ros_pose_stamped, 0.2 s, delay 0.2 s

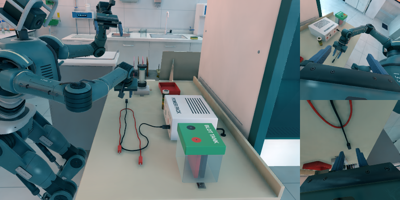R 473 34 907, -2 60 -80, -100 -3 1, 36. L 390 128 1208, 21 -83 -52, -95 -30 10, 110. Base. Camera 513 -1049 1344, 7 92 -39, 100 -6 4
right_pose: {position: {x: 0.4727, y: 0.0342, z: 0.9070}, orientation: {x: -0.679, y: 0.662, z: 0.228, w: 0.218}}
right_gripper: {position: 0.0359}
left_pose: {position: {x: 0.3904, y: 0.1283, z: 1.2076}, orientation: {x: 0.718, y: -0.494, z: 0.367, w: 0.324}}
left_gripper: {position: 0.1100}
base: {forward: 0.0000, left: 0.0000, turn_left: 0.000}

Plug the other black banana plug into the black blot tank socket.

right_pose: {position: {x: 0.4729, y: 0.0355, z: 0.9032}, orientation: {x: -0.679, y: 0.663, z: 0.229, w: 0.219}}
left_pose: {position: {x: 0.3904, y: 0.1281, z: 1.2076}, orientation: {x: 0.718, y: -0.494, z: 0.367, w: 0.324}}
